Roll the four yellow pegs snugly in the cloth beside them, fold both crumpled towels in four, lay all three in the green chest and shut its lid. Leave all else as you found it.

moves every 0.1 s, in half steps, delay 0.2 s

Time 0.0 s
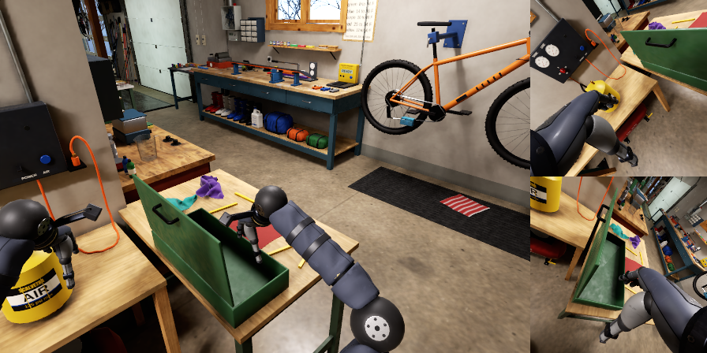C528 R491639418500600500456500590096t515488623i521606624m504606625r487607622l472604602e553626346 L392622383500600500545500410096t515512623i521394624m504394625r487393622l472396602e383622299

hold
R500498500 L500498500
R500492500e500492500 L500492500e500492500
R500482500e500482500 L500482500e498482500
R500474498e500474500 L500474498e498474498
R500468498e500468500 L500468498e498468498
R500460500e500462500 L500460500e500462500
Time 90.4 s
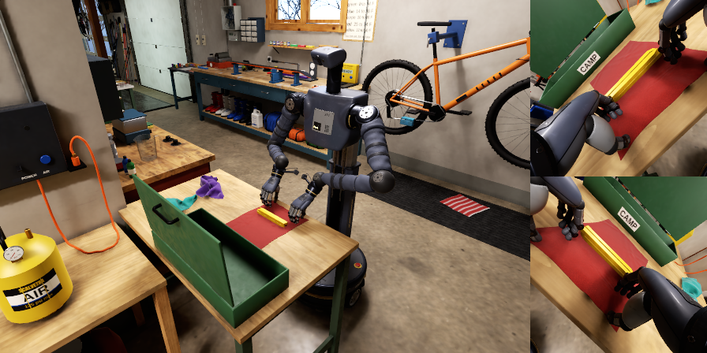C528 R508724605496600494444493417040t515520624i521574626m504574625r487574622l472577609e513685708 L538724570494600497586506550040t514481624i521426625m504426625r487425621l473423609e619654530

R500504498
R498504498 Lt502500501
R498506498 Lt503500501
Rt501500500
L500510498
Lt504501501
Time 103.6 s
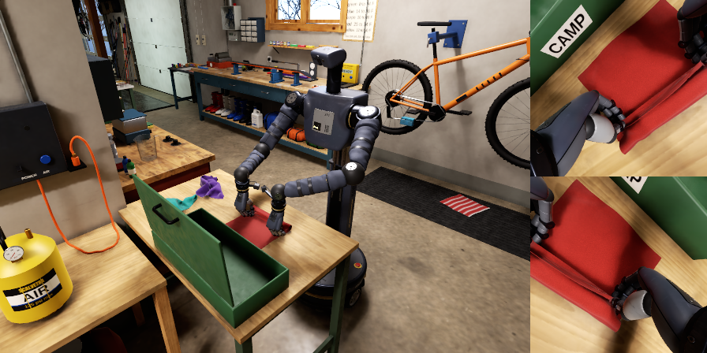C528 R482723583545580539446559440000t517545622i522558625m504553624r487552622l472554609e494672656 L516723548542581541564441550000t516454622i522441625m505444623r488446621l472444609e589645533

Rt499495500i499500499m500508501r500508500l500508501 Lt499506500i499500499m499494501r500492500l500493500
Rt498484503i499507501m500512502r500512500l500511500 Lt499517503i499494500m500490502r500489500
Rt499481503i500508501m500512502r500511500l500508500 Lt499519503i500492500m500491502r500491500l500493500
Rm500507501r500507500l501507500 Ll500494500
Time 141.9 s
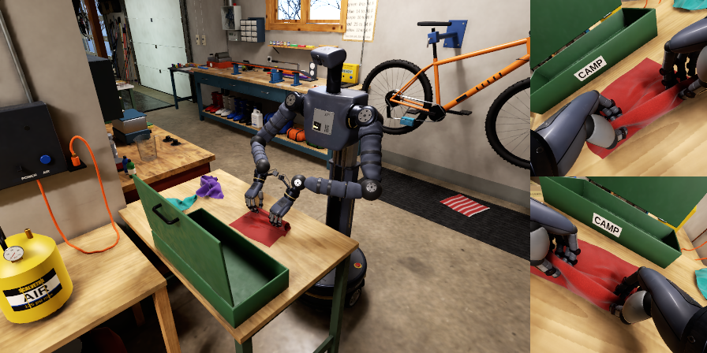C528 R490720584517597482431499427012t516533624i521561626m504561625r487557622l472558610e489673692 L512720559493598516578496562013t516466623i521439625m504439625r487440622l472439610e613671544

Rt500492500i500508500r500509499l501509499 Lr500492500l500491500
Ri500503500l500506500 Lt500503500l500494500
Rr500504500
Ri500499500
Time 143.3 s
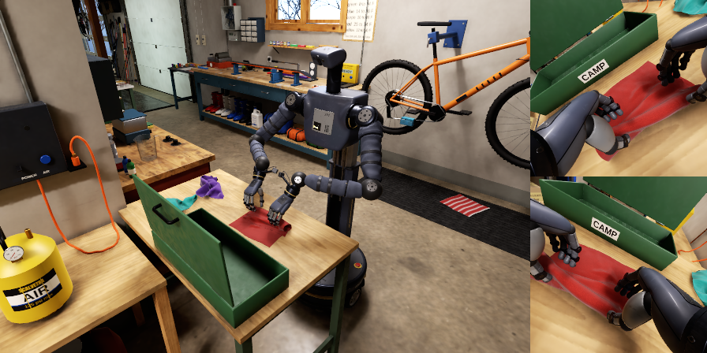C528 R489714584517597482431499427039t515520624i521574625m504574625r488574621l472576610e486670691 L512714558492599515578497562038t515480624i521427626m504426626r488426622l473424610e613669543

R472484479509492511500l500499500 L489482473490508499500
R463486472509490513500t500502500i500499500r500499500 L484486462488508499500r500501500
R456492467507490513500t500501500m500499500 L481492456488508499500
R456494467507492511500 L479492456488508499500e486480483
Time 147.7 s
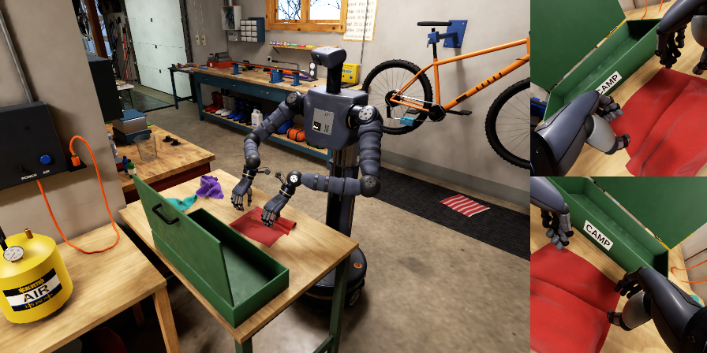C528 R475709574509599496438502422039t515520624i521574625m504574625r488574621l472576610e481665677 L506709545497600508583498556039t515480624i521427626m504426626r488426622l473424610e608663538

R505504491510508481500i500501500m500501500r500501500l501501500 L501504512521490488500t500502500i500498500m500498500r500499500l500498500
R505508491512508479500t500499500i500501500m500501500r500501500 L503506510521490488500r500499500
R507508493512508479500t500499500l500502500 L501508508519492488500t500502500i500498500
R507508493510510481500t500499500i500501500m500501500r500501500 L501510508521492488500r500499500
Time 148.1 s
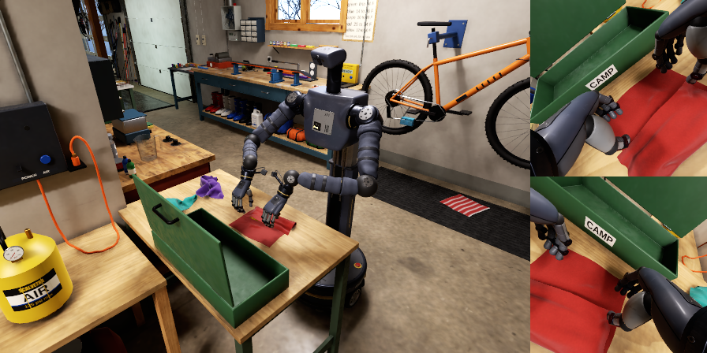C528 R477710572524597503435519427041t515519624i521575625m504575625r488576621l473577610e481664671 L507710548505597523578482560042t515481624i521425625m504424625r488424622l472422610e604663539

R505510493510510481500t500498500i500502500m500502500r500502500l500502500 L503510508521490488500m500499500r500498500l500499500
R504512496512508479500 L503512506521490488500
R502512498512508479500t500498500 L502512504519490488500t501502500i500499500m500498500l500498500
R502514500512510481500i500501500r500501500e500492478 L502512504519492488500r500499500
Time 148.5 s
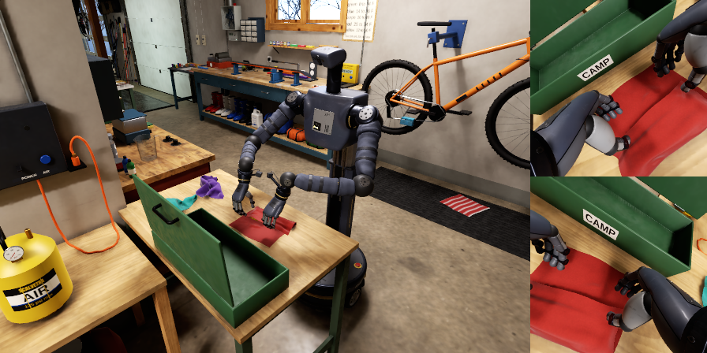C528 R479712571539592509434535433045t515517624i521577625m504577625r488577621l473579610e482664665 L508712550511592538571466561044t515482624i521424625m504424625r487423622l472421610e601663540

R502514500510508483500 L504514504519492490500t500501500
R502516502507506487500 L504516504515494492500
R502518502503504492500 L504518504508496495500
R502520502 L504520504
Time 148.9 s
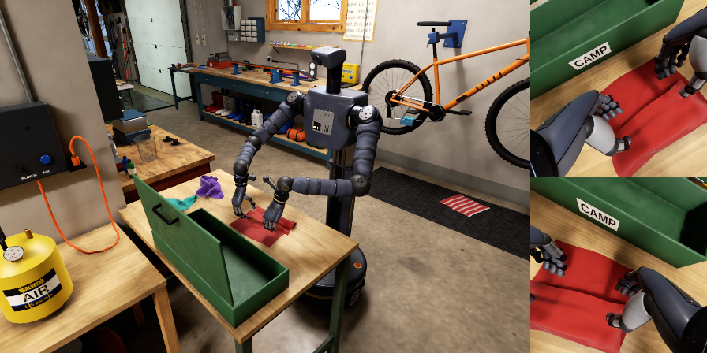C528 R480716571550586512435546440046t515516624i521577625m504577625r488578621l473579610e483663661 L508715551515585550565454560046t515484624i521423625m504422625r487422622l472420610e599664541

R502520504 L502522504
R502518504 L502516502500500500500
R502512502 L500510500
hold
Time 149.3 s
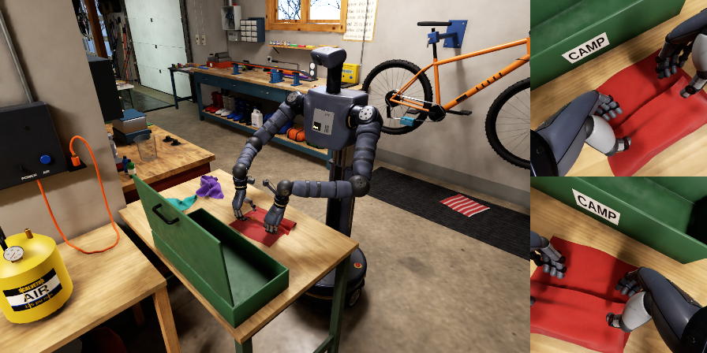C528 R480720572551585512436547440046t515516624i521577625m504577625r488578621l473579610e484664661 L509719552515585550565453560046t515484624i521423625m504422625r487422622l472420610e599665542

hold
hold
R500498502 L502500502
R502500504
R507500505 L504500504
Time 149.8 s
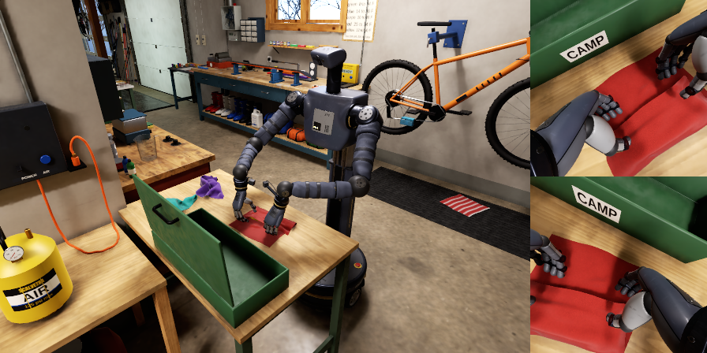C528 R480720572551585512435547440046t515516624i521577625m504577625r488578621l473579610e484664661 L509719552515585550565453560046t515484624i521423625m504422625r487422622l472420610e599665542

R509500507 L507500505
R511498511 L509500507
R511500511 L509500509
R511500511 L509500507
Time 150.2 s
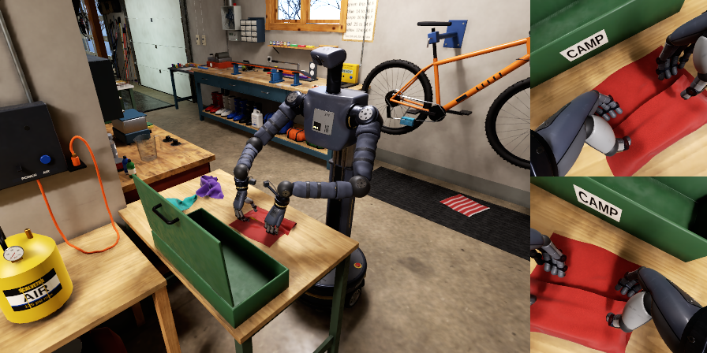C528 R482720573551585512435547440046t515516624i521577625m504577625r488578621l473579610e484665663 L510720552515585550565453560046t515484624i521423625m504422625r487422622l472420610e600666542

R511500511 L507500507
R511500511 L507500507
R513498511 L509500507
R513498513 L509500507
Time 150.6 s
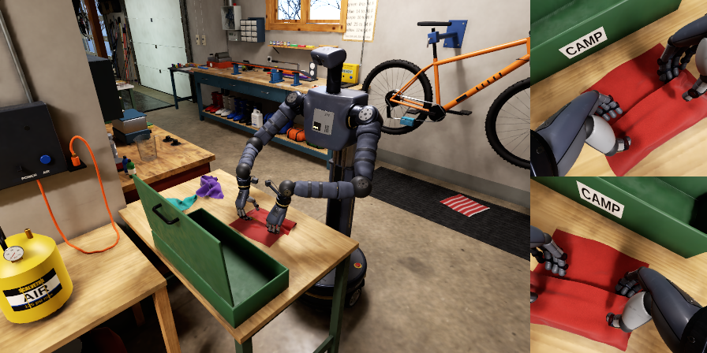C528 R484720575551585512435547440046t515516624i521577625m504577625r488578621l473579610e484666666 L512720554515585550565453560046t515484624i521423625m504422625r487422622l472420610e602667542

R511500513 L507500507
R509500511 L507500507
R511500509 L509500507
R513500511 L509500507
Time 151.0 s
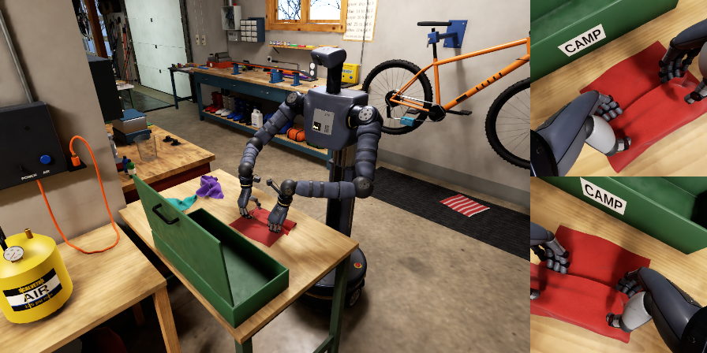C528 R487720578551585512435547440046t515516624i521577625m504577625r488578621l473579610e484667669 L513720556515585550565453560046t515484624i521423625m504422625r487422622l472420610e603667542

R513500511 L509500507
R511500511 L507500507
R509500509 L507500505e506496495
R505500508 L504500504
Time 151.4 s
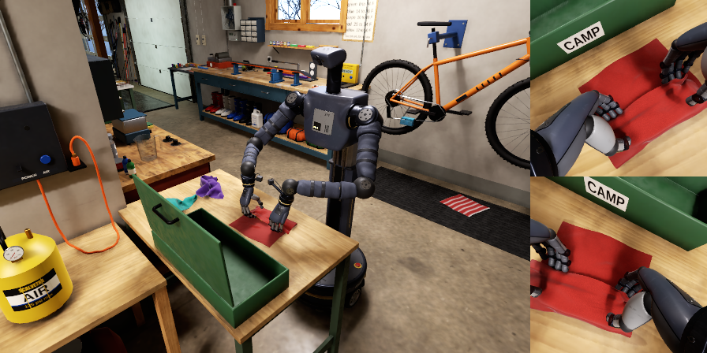C528 R489720580551585512435547440046t515516624i521577625m504577625r488578621l473579610e485668671 L515720557515585550565453560046t515484624i521423625m504422625r487422622l472420610e605668542

R504498504 L502498502
hold
hold
hold
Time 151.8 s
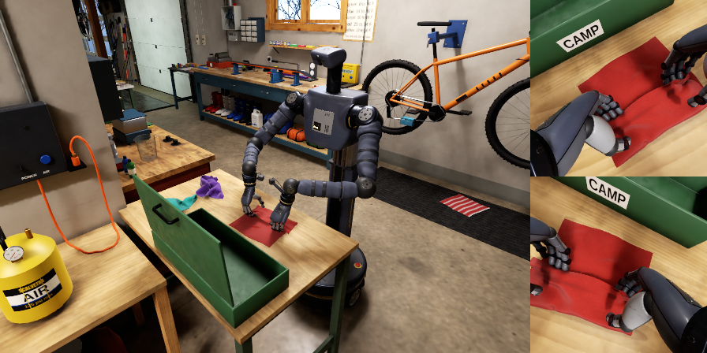C528 R490719581551585512435547440046t515516624i521577625m504577625r488578621l473579610e485668672 L516720558515585550565453560046t515484624i521423625m504422625r487422622l472420610e606667542

hold
R502500502 L500500502
R504500504 L502500504
R507500507 L507500507
R509500509 L509500511
R509500511 L511500513
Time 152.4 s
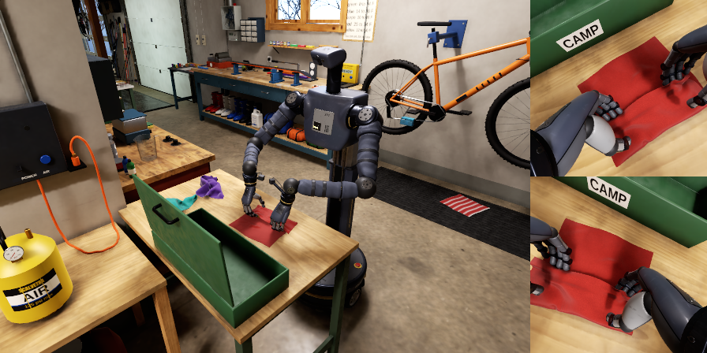C528 R491719582551585512435547440046t515516624i521577625m504577625r488578621l473579610e485668673 L516720559515585550565453560046t515484624i521423625m504422625r487422622l472420610e606667542

R511502513 L513500513
R511502513 L513500513
R511500513 L511500513
R511500513 L511500513
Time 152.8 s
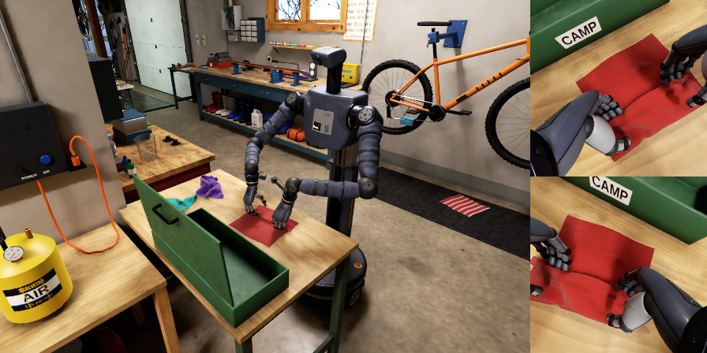C528 R494720585551585512435547440046t515516624i521577625m504577625r488578621l473579610e485669675 L519720561515585550565453560046t515484624i521423625m504422625r487422622l472420610e608668542

R511500513 L511500513
R511500513 L513500513
R511500513 L513500513
R511500511 L511500513
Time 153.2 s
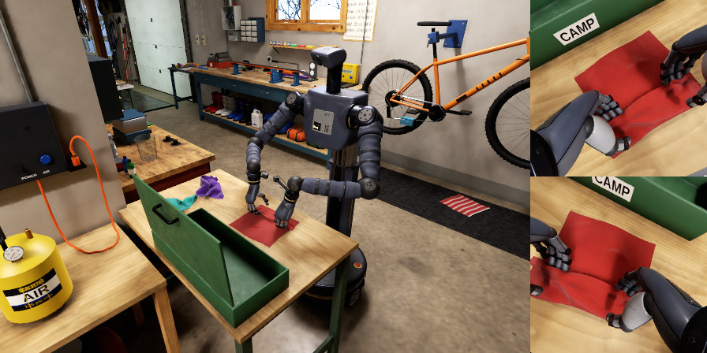C528 R496720588551585512435547440046t515516624i521577625m504577625r488578621l473579610e485670678 L522720564515585550565453560046t515484624i521423625m504422625r487422622l472420610e611669542

R511500511 L509500511
R509502507 L507500507
R504500504 L505500506
R502500502
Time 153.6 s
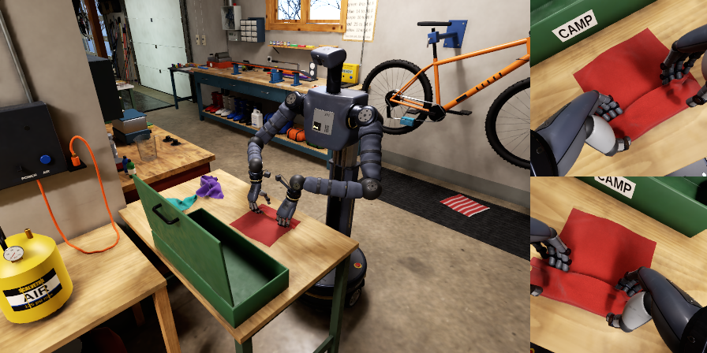C528 R498720590551585512435547440046t515516624i521577625m504577625r488578621l473579610e486670680 L524720566515585550565453560046t515484624i521423625m504422625r487422622l472420610e612669543

hold
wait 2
R500498502
R502498504 L502500502
R507500505 L507500505
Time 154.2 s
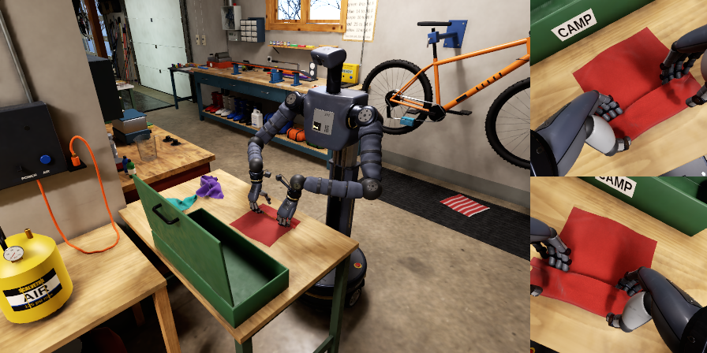C528 R498720590551585512435547440046t515516624i521577625m504577625r488578621l473579610e486670680 L524720567515585550565453560046t515484624i521423625m504422625r487422622l472420610e613669543

R509500509 L509500509
R511500511 L509500511
R509500511 L509500509
R507500509 L507500505
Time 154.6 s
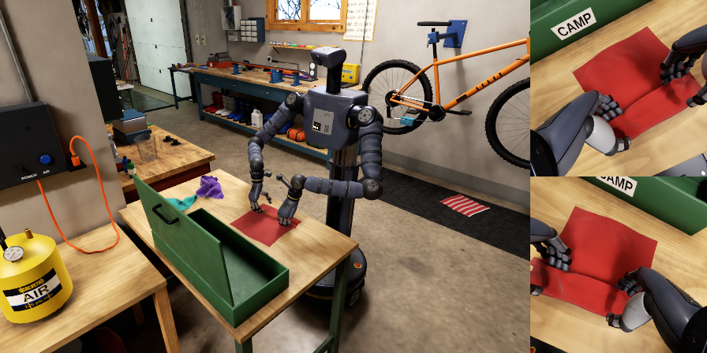C528 R500720591551585512435547440046t515516624i521577625m504577625r488578621l473579610e486671682 L525720568515585550565453560047t515484624i521423625m504422625r487422622l472420610e614670543

R505500506 L504500504
hold
hold
hold
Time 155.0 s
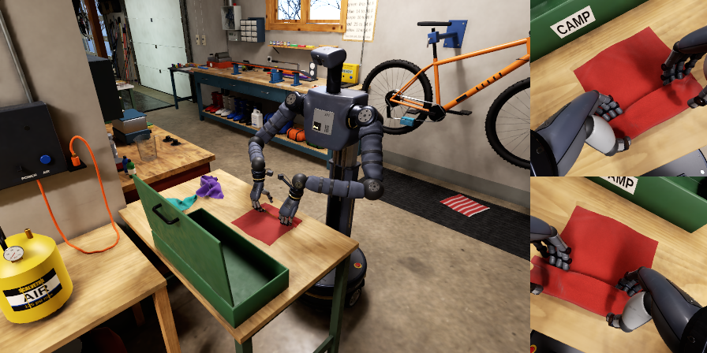C528 R501720593551585512435547440046t515516624i521577625m504577625r488578621l473579610e486671683 L526720569515585550565453560047t515484624i521423625m504422625r487422622l472420610e615670543

R495498494 L496498496
R491496489500498502500t500502500i500499500r500497500l500498500 L489494491t500499500r500503500l500502500
R482490480499494508500t500501500m500499500r500499500l500500499 L480488482494504503500m500501500r500501500l500501500
R473484475496490515500r500497500l500498500e484484480 L473484473485506506500t500498500i500502500m500503500r500502500l500502500
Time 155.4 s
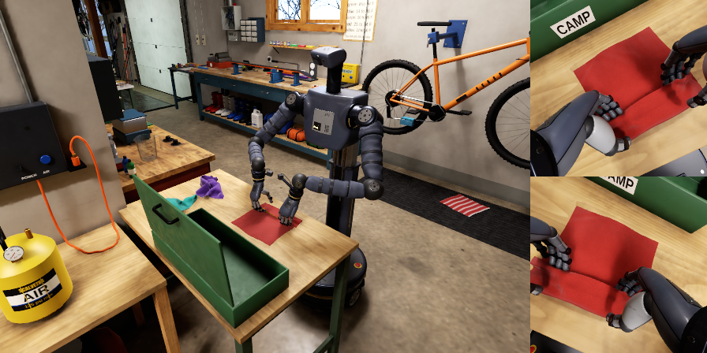C528 R500719592550586512436547439046t515516624i521577625m504577625r488578621l473579610e486671682 L525719568516585550565453560046t515484624i521423625m504422625r487423622l472420610e614670543

R467476471492486521500t500505500i500498500m500498500r500495500l500495500 L472478465479510508500t500496500m500501500r500504500l500505500
R463472472493482525500t500503500i500497500m500497500r500498500l500498500 L474474461475512509500t500497500i500502500m500503500r500502500l500501500
R463478472491482525500t500504500i500498500m500499500 L473478459475510511500t500497500m500501500l500501500
R462488470490484523500t501500500i500498500m500498500r500501500l500501500 L473488459477510511500t500494499i499503500m500503499e491484489
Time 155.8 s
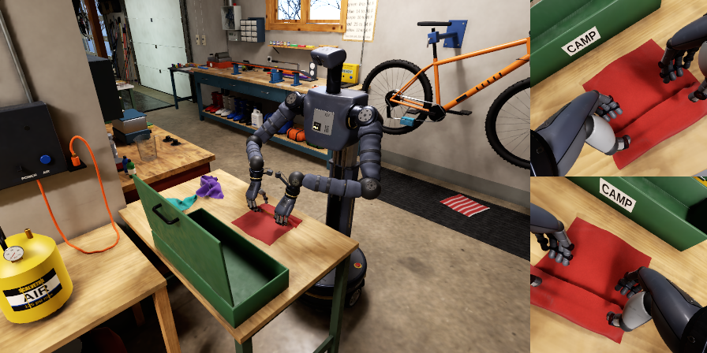C528 R493715586536592513436535431040t515520624i521575625m504575625r488573621l473575609e483667677 L520715560514592536571465561041t515481624i521425625m504424625r487426622l472424610e610667541

R462496468490488521500t500499500 L473496459479508510500t500499500i499500500m500501500e491486491
R460500468490490519500t500501500m500499500 L471500457481508510500t500496500i500502500m500502500r500501500l500501499
R460504468490490517500t499500500m500499500 L471504457483508510500t500502501
R458504466490490517500t500501500r500499500l500499500 L471504457483506510500i500499500m501500500l500501500
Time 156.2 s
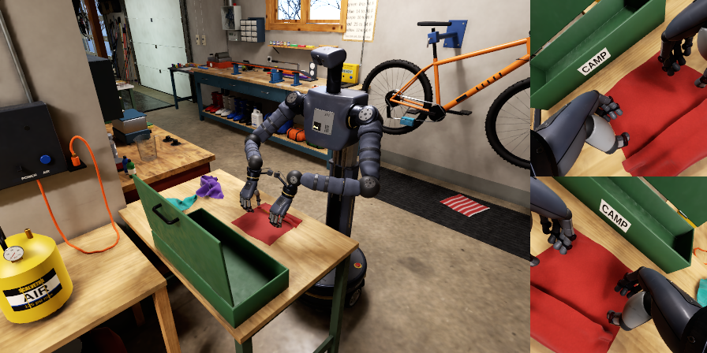C528 R484714579520598509439520423038t515520624i521573625m504573625r488574621l473576609e481665674 L513714551508598520577481561036t515477624i521426625m504427625r487426622l472424609e608664539

R458508466490492517500i500499500 L471508457481506510500i500501500m501500500
R460512468490492517500l500499500 L473512457481506510500m500501500r500501500
R462514468490492517500m500499500r500499500 L473516459483506510500
R464516470490492515500 L476516462487506509500
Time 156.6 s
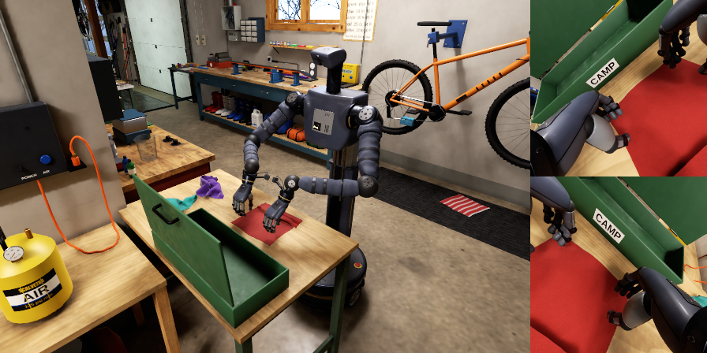C528 R473716570505600502444505417037t515521624i521572625m504573625r488573621l472575609e481664671 L506716539501600505581496558036t515479625i521428625m504428625r488427622l472425609e606664539

R474514479493494511500 L483512474491504507500
R485508488497496506500 L490508483492502505500
R493502495
L500502498
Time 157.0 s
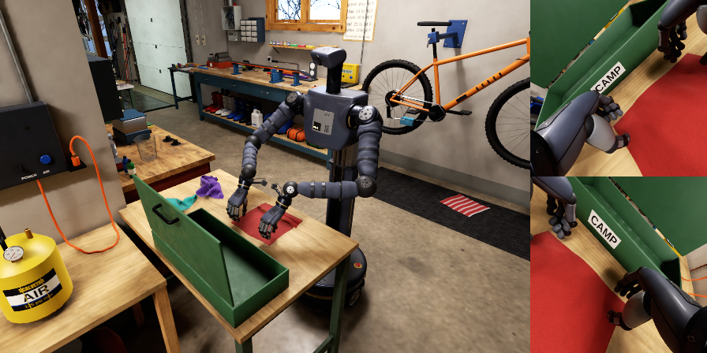C528 R468719566499600498447498415036t515521624i521572625m504572625r488573621l472575609e482665669 L502718534497600499583503556036t515479625i521428625m504428625r488427622l472425609e605664539

hold
hold
R500502502498502500500 L500502502
R502506502 L500506502
R504510504 L502510504
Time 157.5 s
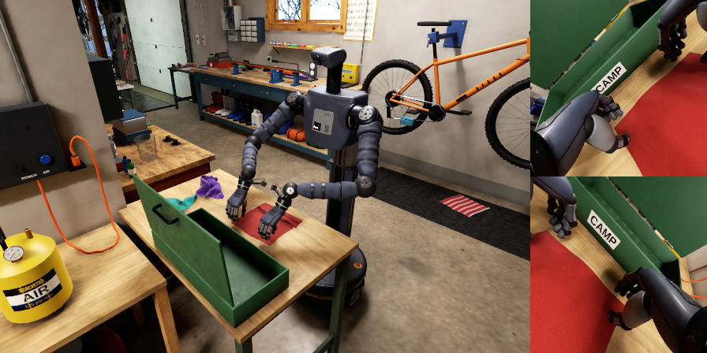C528 R468719566498600497447497415036t515521624i521572625m504572625r488573621l472575609e482665669 L502719534497600498583504556036t515479625i521428625m504428625r488427622l472425609e605664540

R504514504498502500500 L503514506500498500500
R505516506 L502516504498498500500
R505516506498502500500 L502514504498498500500
R502512504 L502510504
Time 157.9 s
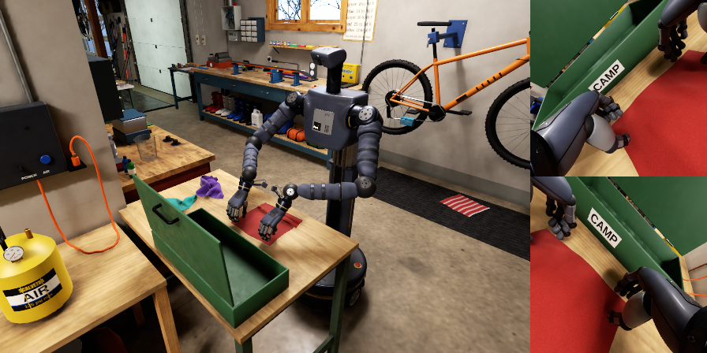C528 R469722567498600496446496416036t515521624i521572625m504572625r488573621l472575609e484667670 L503722535497600498582504557036t515479625i521428625m504428625r488427622l472425609e605666541

R502508502 L502508502
hold
hold
hold
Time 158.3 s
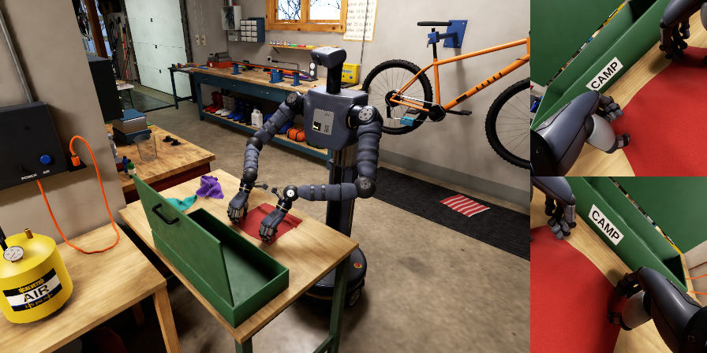C528 R469724567498600496445495416036t515521624i521572625m504572625r488573621l472575609e484668670 L503724535497600498582504557036t515479625i521428625m504428625r488427622l472425609e605667541

R500502502 L500502502
R500504502 L500504502
R500504500 L500508500
R500504500 L500510500
R500506500 L500512500
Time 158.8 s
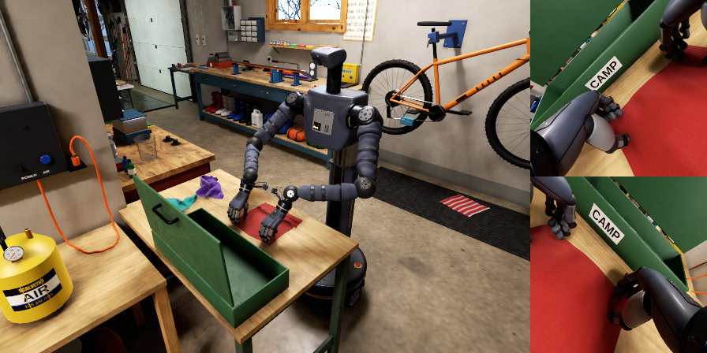C528 R469724567498600496445495416036t515521624i521572625m504572625r488573621l472575609e484668671 L503724535497600498582504557036t515479625i521428625m504428625r488427622l472425609e605667542

L500516500
R498508498 Lt501499500
R498510498 L502514498
hold
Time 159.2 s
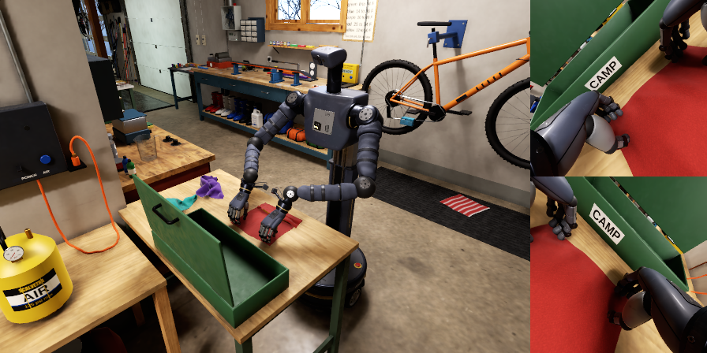C528 R469724567498600495446495416036t515521624i521572625m504572625r488573621l472575609e485668670 L503724535497600498582504557036t514479624i521428625m504428625r488427622l472425609e605667542

Lt502499500
Rt501502500i500499500r500494500l500494500 Lt501498500r500505500l500506500
Rt501509498i500495499m500498499 Lt502491499i500503500m500502500
R498512500t501503500i500499500m500499500r500496500l500496500 Lt502484497i500507499m500504499
R498510500500502502500t501510498i500495499m500497499r500498500l500498500 Lt503478495i500510498m500505499r500502500
Rt500498501i500501501m500501501 Li500508498m500505499r500503500l500502500
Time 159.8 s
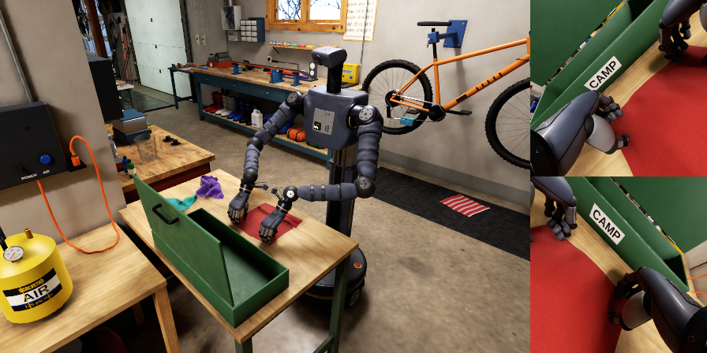C528 R469724567498600496446495416030t515525623i521569625m504571625r488567621l472570609e485668670 L503724536497600498582504557029t515474624i521431625m504430625r488432622l472431609e605667542

R498510500500500500500t501507499i500496499m500498500l500498500 Lt501492498r500504500l500503500
Rt502516496i500491498m500495499r500498500l500498500 L502508500t499501501i500501500m500503500r500504500l500504500
Rt502520494i500488497m500493498l500498500 Lt499506503i500499501m500501501r500503500
Rt501513497i500493499r500497500l500497500 L502510500t499507503i500498502r500502500l500503500
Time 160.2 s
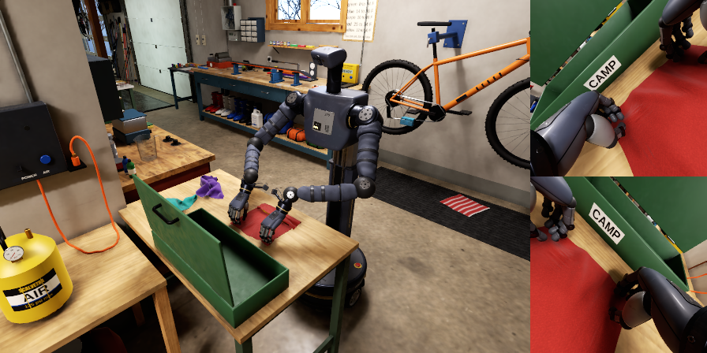C528 R469725568498600496445495416020t516532622i521565624m504568625r488566621l472568609e485668670 L503725535496600497582505557007t517459620i521438623m504435623r488436622l472434609e605667542

Rt500501500i500498500m500497500r500496500l500496500 Lt499507502r500502500
R500506500t499493503i500502501m500499501 Lt499507502m500500501r500502500l500502500
Rt499492503i500502501r500497500l500497500 Lt499507502i500497501r500502500l500502500
R500508500t499493503i500503501r500498500
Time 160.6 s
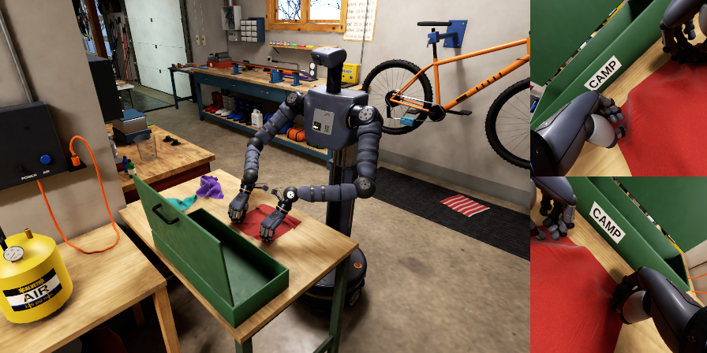C528 R469725567497600495445495416004t516542620i521558623m504563623r488562621l472564609e485668670 L503725535496600497582505557010t516462622i521439624m504436624r488439622l472437609e605667542

R500510500t499493502i500503501m500501501r500498500l500498500 Lt499506502r500501500
Rt499493502i500503501 L504514500t499507502i500497501
Rt499492502
Ri500503501r500501500 Lm500499501
Rt500491503i500504501m500502501r500504500l500504500 Lt499508502i500497501m500498501r500497500l500497500
